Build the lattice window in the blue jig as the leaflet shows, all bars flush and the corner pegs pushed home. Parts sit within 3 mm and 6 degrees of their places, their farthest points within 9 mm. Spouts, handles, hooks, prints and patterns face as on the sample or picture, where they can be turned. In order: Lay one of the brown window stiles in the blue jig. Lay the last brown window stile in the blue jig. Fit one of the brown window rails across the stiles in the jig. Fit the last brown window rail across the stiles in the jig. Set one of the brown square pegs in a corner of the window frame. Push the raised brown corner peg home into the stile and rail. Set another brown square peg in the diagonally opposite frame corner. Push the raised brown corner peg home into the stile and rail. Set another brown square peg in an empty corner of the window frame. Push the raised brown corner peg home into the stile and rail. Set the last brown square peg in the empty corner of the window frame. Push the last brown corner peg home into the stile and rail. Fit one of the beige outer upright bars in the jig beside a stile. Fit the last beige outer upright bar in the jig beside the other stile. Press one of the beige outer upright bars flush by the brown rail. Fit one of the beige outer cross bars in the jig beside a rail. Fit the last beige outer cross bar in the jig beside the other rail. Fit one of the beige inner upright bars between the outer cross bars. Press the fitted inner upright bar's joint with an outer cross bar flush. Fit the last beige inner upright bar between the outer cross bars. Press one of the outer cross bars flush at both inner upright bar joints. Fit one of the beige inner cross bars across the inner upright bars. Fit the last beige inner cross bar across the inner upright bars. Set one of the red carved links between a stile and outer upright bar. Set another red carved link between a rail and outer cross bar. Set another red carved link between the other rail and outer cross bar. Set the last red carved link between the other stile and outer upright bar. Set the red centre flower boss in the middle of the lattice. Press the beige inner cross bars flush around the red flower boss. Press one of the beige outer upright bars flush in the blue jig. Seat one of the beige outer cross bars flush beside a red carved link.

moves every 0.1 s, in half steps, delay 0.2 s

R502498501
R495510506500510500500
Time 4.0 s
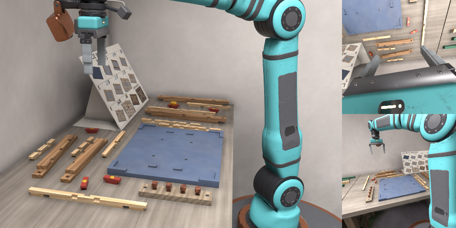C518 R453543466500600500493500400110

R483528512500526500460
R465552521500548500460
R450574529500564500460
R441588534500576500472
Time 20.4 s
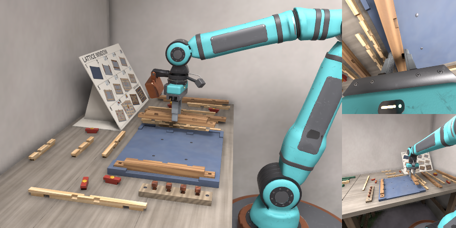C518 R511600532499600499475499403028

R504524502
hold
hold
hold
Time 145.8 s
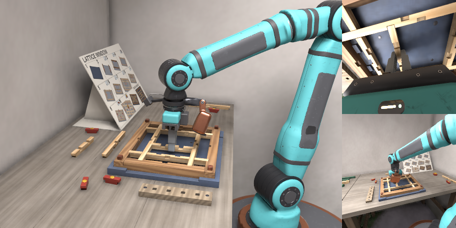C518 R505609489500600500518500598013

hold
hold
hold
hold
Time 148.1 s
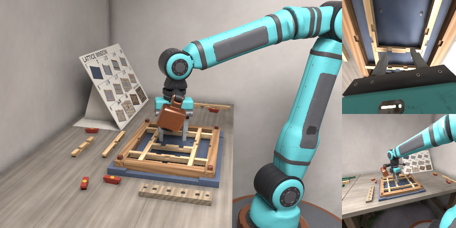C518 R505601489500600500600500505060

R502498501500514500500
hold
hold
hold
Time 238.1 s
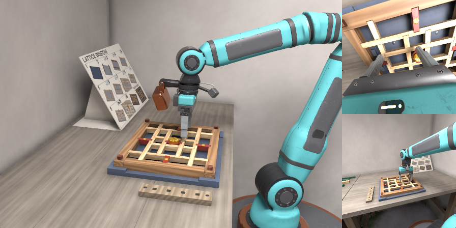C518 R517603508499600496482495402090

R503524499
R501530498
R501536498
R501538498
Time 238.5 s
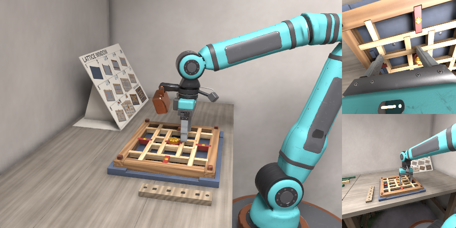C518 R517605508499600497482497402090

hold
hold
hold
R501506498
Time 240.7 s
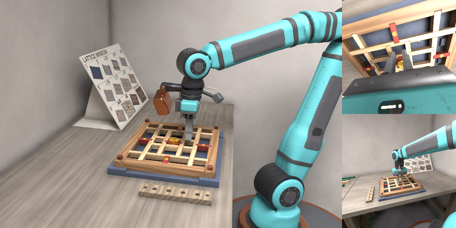C518 R520602493499600500482500402008

hold
hold
hold
R503502499
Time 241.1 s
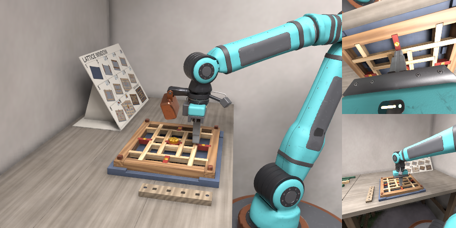C518 R524604493500600500482500402000

R503508499
R503512499
R500514500
R500512500
R500512500
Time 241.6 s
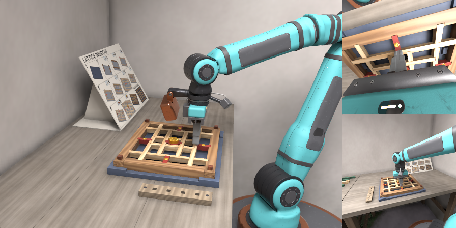C518 R524605493500600500482500402000

R500514500
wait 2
R495490502
R483468503
R449458509
R420462514
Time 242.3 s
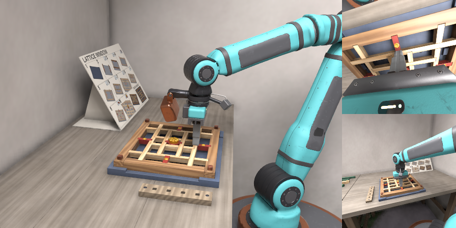C518 R524606493500600500482500402000

R407478517
R419490516
R451496509
R478498505
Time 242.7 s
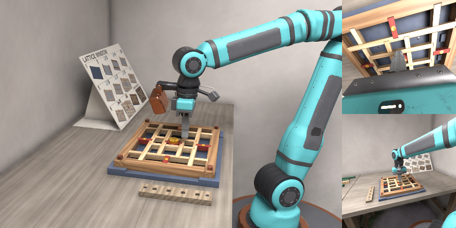C518 R515601494500600500482500402000

hold
hold
hold
R503468499
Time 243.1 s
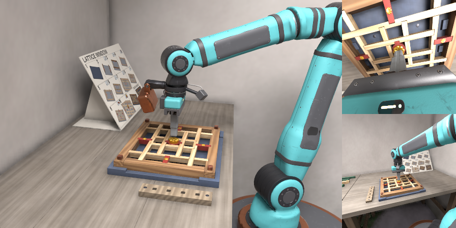C518 R506600496500600500482500402000

R507436499
R521398497
R540384495500500500540
R572402488500500500540
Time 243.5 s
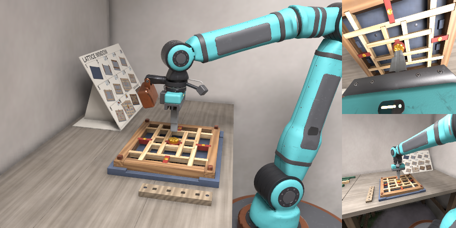C518 R507594496500600500482500402000

R597432483500500500540
R604468482500500500531
R587486485
R555496491
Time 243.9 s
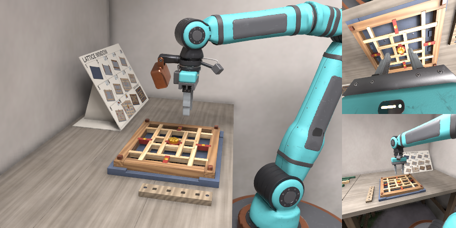C518 R518579494499600500482500402058

hold
hold
R503500499
hold
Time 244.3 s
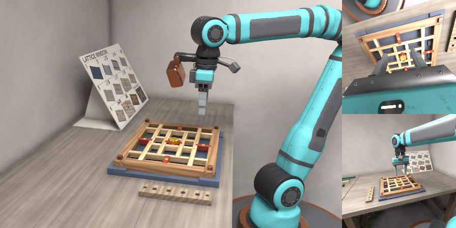C518 R527578492499600500482500402060

hold
hold
hold
hold
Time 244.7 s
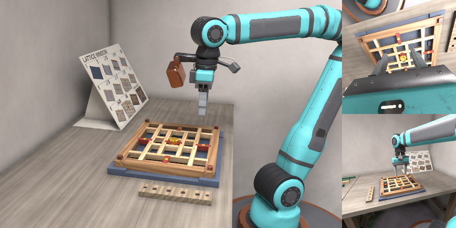C518 R527578492500600500482500402060

hold
hold
hold
hold
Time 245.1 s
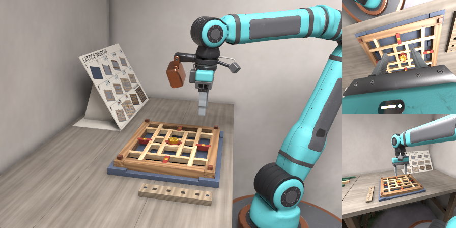C518 R527578492500600500482500402060

done
